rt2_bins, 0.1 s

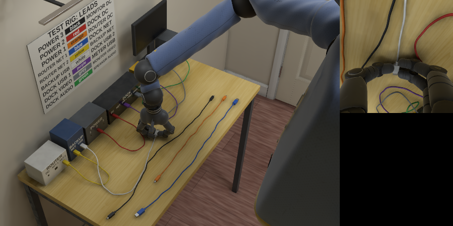R 735 -246 7, 8 -17 -98, 93 37 1, 8, tips 0 -17 160, 15 13 160, -15 14 161. Base. Camera -13 810 1370, 39 -61 -69, -84 -55 0

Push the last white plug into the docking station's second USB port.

0 128 128 128 128 128 128 243 128 128 128 128 127 128 128 128 128 128 128 128
